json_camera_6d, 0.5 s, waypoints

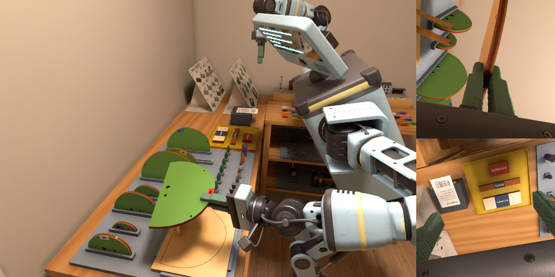R 235 -360 1217, 2 89 46, -23 45 -86, 110. L -4 157 697, -88 -7 47, -21 -83 -52, 8. Base. Camera 635, -2 -89 -46
{"right": {"position": [0.235, -0.360, 1.217], "rotation": [0.973, 0.085, -0.216, -0.231, 0.448, -0.864], "gripper": 0.110}, "left": {"position": [-0.004, 0.157, 0.697], "rotation": [-0.426, 0.558, -0.712, -0.208, -0.826, -0.523], "gripper": 0.008}, "base": [0.000, 0.000, 0.000]}

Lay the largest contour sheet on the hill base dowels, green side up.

{"right": {"position": [0.235, -0.360, 1.217], "rotation": [0.973, 0.085, -0.215, -0.231, 0.448, -0.864], "gripper": 0.110}, "left": {"position": [0.019, 0.210, 0.700], "rotation": [-0.542, 0.402, -0.738, -0.055, -0.893, -0.446], "gripper": 0.000}, "base": [0.000, 0.000, 0.000]}
